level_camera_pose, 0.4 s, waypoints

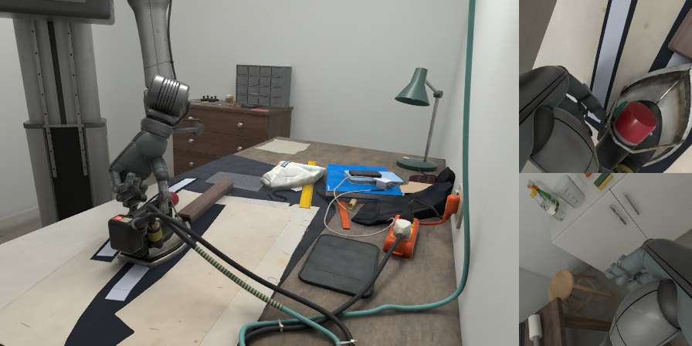R -941 65 290, 71 39 -58, -70 41 -58, 114, tips 18 -13 147, 25 124 148, 5 125 149, -15 125 145, -33 123 122. L -216 298 637, 24 76 -60, 80 -51 -33, 48, tips 18 -10 148, 18 -101 149, 7 -52 88, -12 -48 79, -25 -46 71. Camera 375, 1 30 95, 100 -4 0
R265516323571539442430541442114t500500500i500500500m500500500r500500500l500500500 L446574409524576440580449467048t500500500i500500500m500500500r500500500l500500500

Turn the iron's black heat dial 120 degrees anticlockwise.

L446574409524576440580449467035t500490500i500511500
